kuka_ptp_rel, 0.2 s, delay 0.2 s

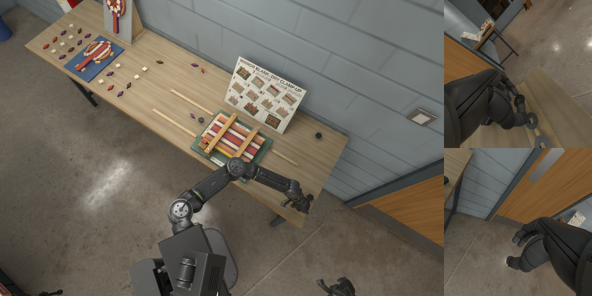R joints 88 69 -73 114 70 -78 46, 523 -290 231, -1 0 -100, 100 0 -1, 27, tips 12 20 104, 20 59 105, 5 59 105, -8 34 56, -18 33 50. L joints 78 23 -95 67 96 -41 -21, 618 31 19, 0 0 -100, -51 86 0, 10, tips 14 -24 91, 14 -55 92, 5 -36 57, -8 -35 51, -18 -34 46. Torso joints 732. Base. Camera 163 -5 1355, 16 36 -92, 91 -42 0

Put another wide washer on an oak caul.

R: PTP_REL {A1 0.00, A2 -0.05, A3 -0.01, A4 -0.04, A5 -0.01, A6 -0.01, A7 0.00}
R: GRIP(26.4)
L: PTP_REL {A1 3.01, A2 1.45, A3 1.56, A4 0.76, A5 1.98, A6 -3.63, A7 -0.54}
L: GRIP(0.0)
